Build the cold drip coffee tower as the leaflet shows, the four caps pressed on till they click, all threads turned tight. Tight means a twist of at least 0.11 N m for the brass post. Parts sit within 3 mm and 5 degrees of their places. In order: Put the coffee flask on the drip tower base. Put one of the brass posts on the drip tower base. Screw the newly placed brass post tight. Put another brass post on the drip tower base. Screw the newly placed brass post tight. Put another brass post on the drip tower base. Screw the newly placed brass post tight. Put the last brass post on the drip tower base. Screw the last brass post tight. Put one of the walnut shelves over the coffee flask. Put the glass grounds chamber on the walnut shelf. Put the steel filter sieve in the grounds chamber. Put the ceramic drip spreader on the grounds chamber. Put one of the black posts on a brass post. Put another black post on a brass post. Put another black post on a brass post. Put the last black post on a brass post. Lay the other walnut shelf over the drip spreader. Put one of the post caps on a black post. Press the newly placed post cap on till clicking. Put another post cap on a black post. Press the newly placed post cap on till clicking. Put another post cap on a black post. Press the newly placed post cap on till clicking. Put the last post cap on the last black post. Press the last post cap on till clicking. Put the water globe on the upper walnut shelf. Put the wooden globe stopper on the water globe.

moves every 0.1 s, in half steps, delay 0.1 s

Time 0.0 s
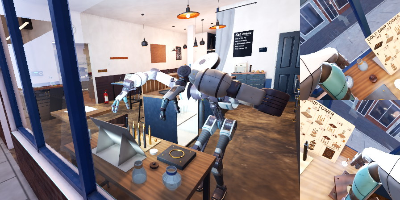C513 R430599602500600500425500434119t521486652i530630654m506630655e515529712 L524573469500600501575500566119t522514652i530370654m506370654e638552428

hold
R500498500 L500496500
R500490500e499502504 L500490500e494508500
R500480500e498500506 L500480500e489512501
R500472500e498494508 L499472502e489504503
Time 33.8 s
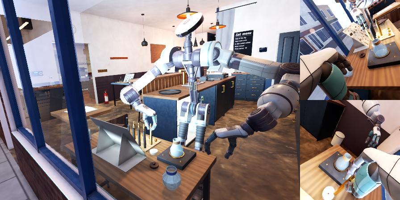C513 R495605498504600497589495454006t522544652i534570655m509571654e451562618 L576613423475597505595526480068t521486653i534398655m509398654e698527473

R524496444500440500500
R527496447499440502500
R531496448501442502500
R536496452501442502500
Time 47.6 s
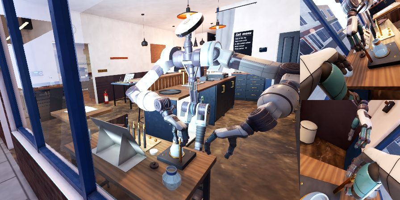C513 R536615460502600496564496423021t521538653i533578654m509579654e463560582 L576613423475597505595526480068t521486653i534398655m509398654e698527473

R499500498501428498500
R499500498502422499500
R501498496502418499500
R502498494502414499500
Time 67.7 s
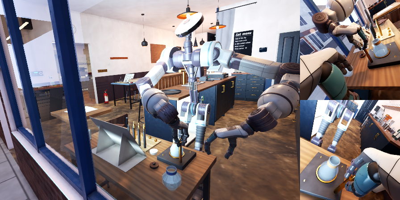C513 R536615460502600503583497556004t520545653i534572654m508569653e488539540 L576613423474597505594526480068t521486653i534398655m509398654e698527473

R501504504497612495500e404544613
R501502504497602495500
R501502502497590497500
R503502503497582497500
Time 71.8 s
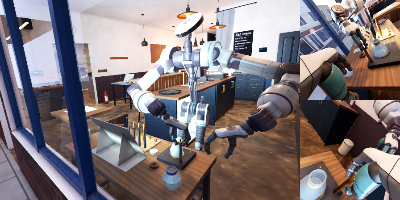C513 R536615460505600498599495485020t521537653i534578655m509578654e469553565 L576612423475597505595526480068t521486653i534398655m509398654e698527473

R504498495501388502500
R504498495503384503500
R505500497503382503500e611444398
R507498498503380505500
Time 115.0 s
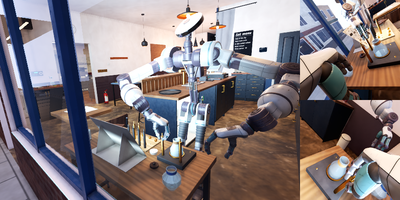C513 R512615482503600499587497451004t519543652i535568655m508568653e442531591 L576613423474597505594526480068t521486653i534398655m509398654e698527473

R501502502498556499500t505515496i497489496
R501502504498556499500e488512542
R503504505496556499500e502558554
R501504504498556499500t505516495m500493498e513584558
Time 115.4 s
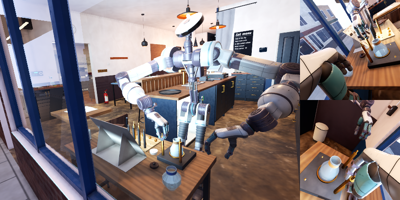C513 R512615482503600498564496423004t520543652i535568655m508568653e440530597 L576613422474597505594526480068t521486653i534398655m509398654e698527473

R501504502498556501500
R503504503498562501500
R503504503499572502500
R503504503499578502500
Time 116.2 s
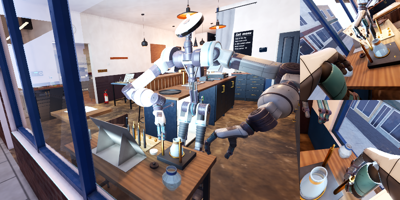C513 R512615482500600495487495401006t519542653i535569655m508568655e451559608 L576613423474597505594526480068t521486653i534398655m509398654e698527473

Rt501500500i500501500m500501500
R500502500t500499500i500501500m500502500
Rt500495500i500505499m500506500
Rt501492500i499511499m500512500
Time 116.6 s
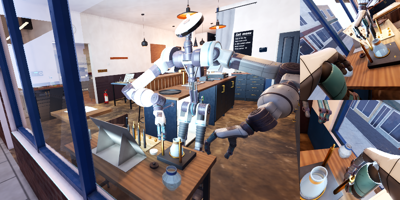C513 R512615482500600495488495401009t520541653i535571655m508569654e451559608 L576613423475597505594526480068t521486653i534398655m509398654e698527473

Rt501494500i499511499m501512500
Rt501498500i499505500m501505500
R500500500500482500500t501501500i499499500m501500500
R500500500502450501500t501503501
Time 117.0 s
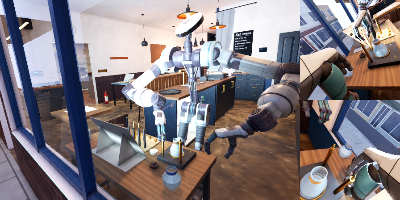C513 R513615482500600495490495401025t521535653i534581654m509581654e451559608 L576613423474597505594526480068t521486653i534398655m509398654e698527473

R498498501502426501500e455418492
R498494499501426498500m500499500
R496496499499434498500
R498500499501440496500
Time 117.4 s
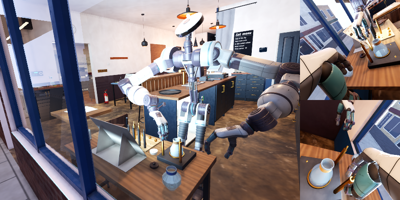C513 R512615483500600496538496408021t521537653i533579654m509579654e443545606 L576612423475597505594526480068t521486653i534398655m509398654e698527473

R499498498501442496500e486440461
R497496497501442498500
R497498497502440499500
R501500498502440499500e513492454
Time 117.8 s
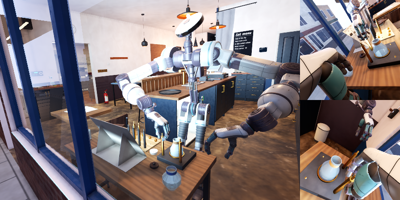C513 R512615483503600497578496437020t521538653i533579654m509579654e441534597 L576613423475597505595526480068t521486653i534398655m509398654e698527473

R501498496501440498500
R499498498502428501500e529504440
R501502498502414501500
R502498494502402501500e553500400
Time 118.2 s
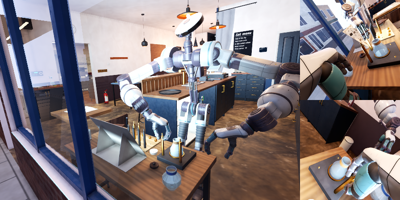C513 R511615482504600498597496478020t521538653i533579654m509579654e444534589 L576612423475597505595526480068t521486653i534398655m509398654e698527473

R505502497504392501500
R505498495504384501500e574480377
R505498497503382503500
R503498497503382503500e579466395
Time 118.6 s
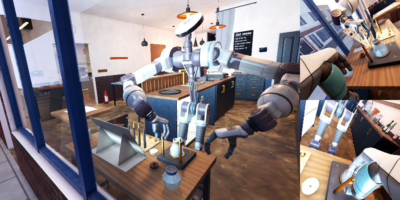C513 R512615482505600501576495565020t521538653i533579654m509579654e460532561 L576613422475597505595526480068t521486653i534398655m509398654e698527473

R504500499503382505500
R505496497501384504500e563460424
R504500499501384504500
R502498499501400504500t500503500i500499501m500498501e533460457
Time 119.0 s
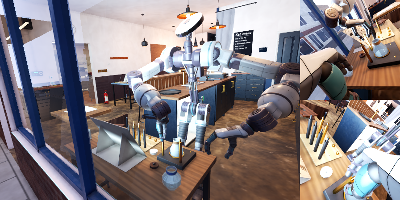C513 R512615482502600503500497600020t521538653i533579654m509579654e472525546 L576613423475597505594526480068t521486653i534398655m509398654e698527473

R502498501503444505500t500506500i500497501m500496501
Ri500496500m500495500
Rt500505500i500494500m500494500
Rt500500499i500494500m500494500
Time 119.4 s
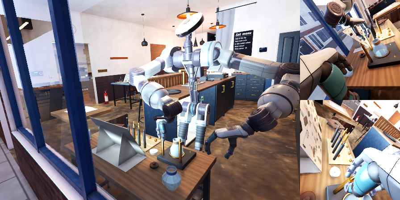C513 R512615482499600505475495597013t521542654i533576655m509574655e475521543 L576613423474597505594526480068t521486653i534398655m509398654e698527473

Ri500494500m500494500
Ri500493499m500499499
Rt501509498i500497498m499497498
Rt502516496i499496498m499495497
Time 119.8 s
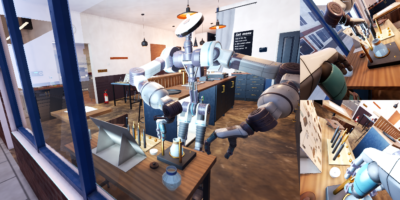C513 R512615482499600505476495597009t521540653i534570655m509570655e475521543 L576613423475597505594526480068t521486653i534398655m509398654e698527473

Rt502517496i499495498m499494498
R500500500500518500500i498494498m500495498
R499502502500562500500t502516495i498492497m500494497
R497504503498600499500t502517494i498490496m500493496e471538538
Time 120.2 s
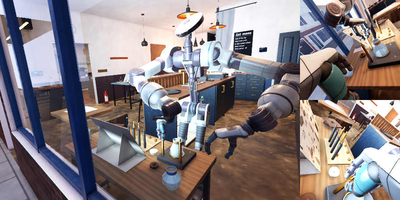C513 R512615481499600505487495599006t521544653i534572655m509569654e475522543 L577613422474597505594526480068t521486653i534398655m509398654e698527473

R495504503499614498500t502518494
R495504503499616498500t502519494e441536569
R496504505501618498500
R496504505499618498500e424528601
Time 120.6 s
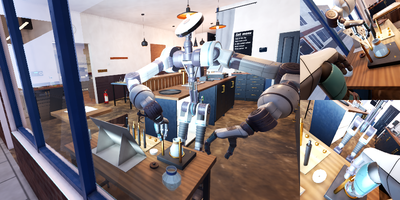C513 R512615481501600503566496575005t521544653i534571654m509569654e466530554 L576613423475597505594526480068t521486653i534398655m509398654e698527473

R496504505499616498500
R498504506497614495500e428518619
R498502506497608495500
R500502506497598497500
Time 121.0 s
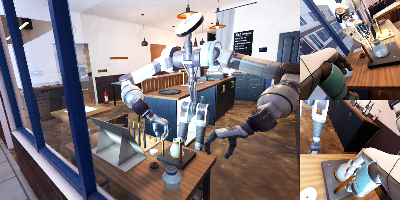C513 R512615482503600501600497499005t521544653i534571654m509570654e451534576 L576613423474597505594526480068t521486653i534398655m509398654e698527473

R501502504497582497500e456482575
R503502505497564497500e464464548
R501502502496556499500
R503502503498556499500e482484534
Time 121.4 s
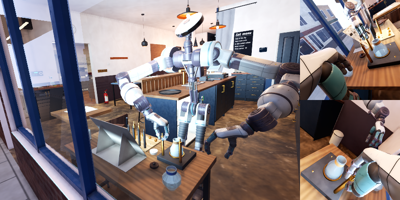C513 R512615482503600498583496445005t521545653i534571654m509570654e442530591 L576613423474597505594526480068t521486653i534398655m509398654e698527473

R503502503498556499500e492520543
R505502504498554499500e504564553
R503502503498556499500e514586554
R503502503498556499500
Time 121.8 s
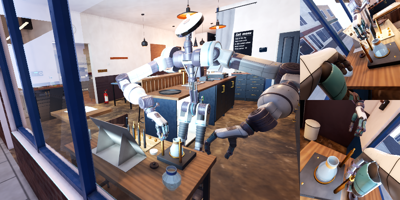C513 R512615482502600497553496416005t520545653i534571654m509570654e440534600 L576613423475597505595526480068t521486653i534398655m509398654e698527473

R504502501498562501500
R506502502498572501500
R504502501498578501500
R502502499498558501500
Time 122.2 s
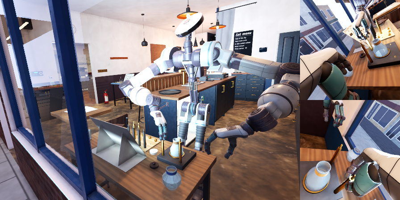C513 R512615483501600496506496400005t521545653i534571654m509570654e445550607 L576613423474597505594526480068t521486653i534398655m509398654e698527473

R502502499
R502502499499504504500
hold
Rt504516495m499493498
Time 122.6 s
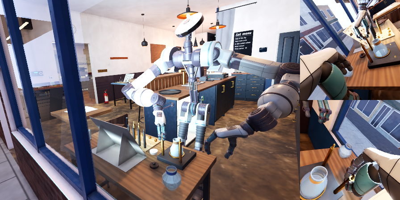C513 R512615482500600495488495401005t521545653i534571654m509570654e450558608 L576612423474597505594526480068t521486653i534398655m509398654e698527473

Rt502507498i499496499m500497499
Rt499500500i500501500m500500499
Rt500499500m500501500
Ri500501500m500501500
Rt500500499i500501500m500501500
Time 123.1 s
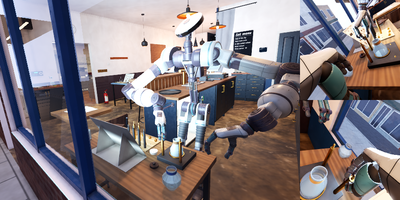C513 R512615482499600495488495401009t520542653i535573655m509571654e450558607 L576613423475597505594526480068t521486653i534398655m509398654e698527473

Rt500499500i500502500m500503500
Rt500495500i500506500m500508500
Rt501494500i499506500m500509500
Ri499504500m500506501
Rt501499500m500501501
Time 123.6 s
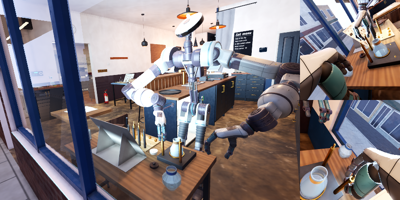C513 R512616482499600495488495401020t521537653i534578655m509579654e450558607 L576613423474597505594526480068t521486653i534398655m509398654e698527473

R500498500500476500500
R500498500500442500500e463438500
R496496499500426500500
R496496499501428498500
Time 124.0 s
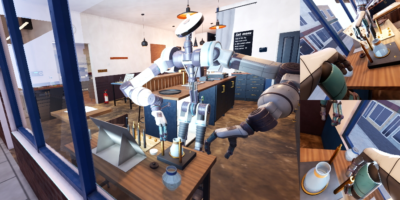C513 R513615482499600495516495401021t521537653i534579655m509579655e447553607 L576612423474597505594526480068t521486653i534398655m509398654e698527473

R498498499501436496500
R498498499501440496500
R499498498502442499500e489442458
R499498498502442499500
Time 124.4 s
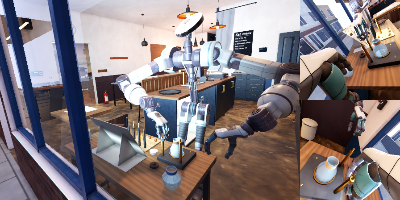C513 R512615483502600496560496420021t521537653i534579655m509579655e441537602 L576613423475597505595526480068t521486653i534398655m509398654e698527473

R499498498502442499500e509482461
R501500498501442498500e514492458
R499498498501440498500
R501502498502428499500
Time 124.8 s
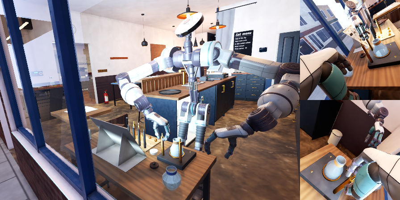C513 R512615482503600497588496452021t521537653i534579655m509579655e441531593 L576612422475597505595526480068t521486653i534398655m509398654e698527473

R501500498502414499500e543510419
R503500497504400501500
R504498495503390503500e566490383
R507500496504386501500
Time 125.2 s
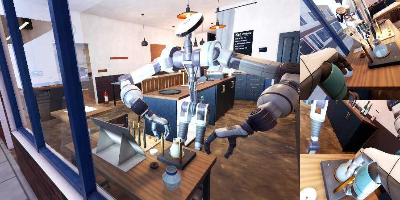C513 R511615482505600499598495518021t521537653i534579655m509579655e450534578 L576612423475597505595526480068t521486653i534398655m509398654e698527473

R505498497503384503500e578474385
R503496497501382502500
R502496499503382505500e573464410
R506500500503382505500
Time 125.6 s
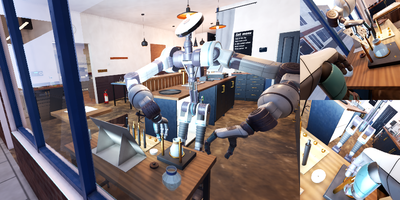C513 R512615482504600502550496587021t521537653i534579655m509579655e464530556 L576612422475597505595526480068t521486653i534398655m509398654e698527473

R505498497501382504500e550456441
R504498499503404505500t500503500i500497500m500496500
R502496501503450505500t500505500i500495500m500494500
Ri500495500
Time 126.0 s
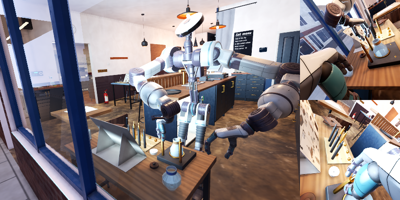C513 R512615481500600505477496597018t522539653i534577655m509577655e474522544 L577612422474597505594526480068t521486653i534398655m509398654e698527473

Rt500504500i500495500m500494500
Rt500499500i500495500m500494500
Ri500495500m500494500
Rt500501500i500499500m500499499
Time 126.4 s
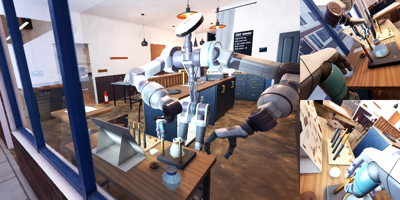C513 R512615482499600505475495597010t521540653i534572655m509570655e475521543 L576613423475597505595526480068t521486653i534398655m509398654e698527473

Rt501509498i499498499m500497498
Rt502516495i499495497m499494496
Rt502515495i499494497
R500502500500522500500t501513496m499493497
